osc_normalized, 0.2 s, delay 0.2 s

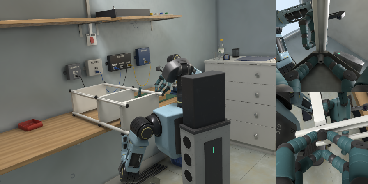R 302 -18 981, -19 62 -77, 98 10 -16, 11, tips 18 -13 130, 19 14 131, -19 6 128, -19 -5 128. L 314 33 960, -21 -70 68, -19 71 68, 112, tips 19 92 115, 19 -92 115, -19 -14 131, -19 10 131. Base. Camera -992 760 1346, 87 -43 -23, -45 -89 -8

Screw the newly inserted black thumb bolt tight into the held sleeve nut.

[-0.025, 0.023, 0.030, -0.128, 0.450, -0.474, 1.00, 0.000, 0.000, 0.000, 0.000, 0.000, 0.000, 0.000, 0.000, 0.000, 0.000, 0.000, 0.000, 0.000, 0.000, 0.000, 0.000, 0.000, 0.000, -1.00, 0.000, 0.000, 0.000, 0.000, 0.000, 0.000, 0.000, 0.000, 0.000, 0.000, 0.000, 0.000, 0.000, 0.000, 0.000]
